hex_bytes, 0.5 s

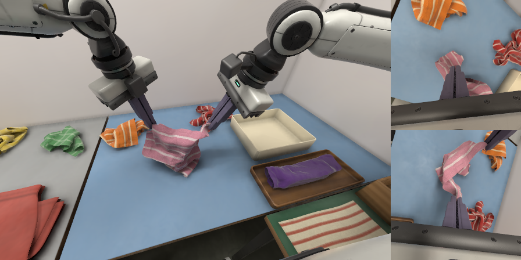R 50 262 317, -36 90 22, -36 -36 86, 2. L -133 264 325, 11 98 19, 60 -22 77, 2. Base. Head -15 42. Camera 438, 0 67 74, 100 0 0

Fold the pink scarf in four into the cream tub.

87C9326C77E6763895FFF8EA71A62674A8864DDF64800800800800800
